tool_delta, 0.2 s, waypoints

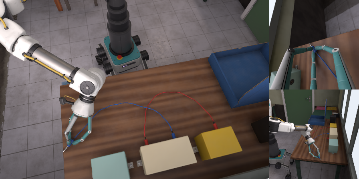R -264 769 129, -39 64 -66, 33 77 55, 10, tips 0 -10 199, 10 4 199, -12 4 199. Base. Camera 781, 0 90 43, 100 0 0

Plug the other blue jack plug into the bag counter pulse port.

R474487469501482486490t500504499i492497498m508499498 B500500500
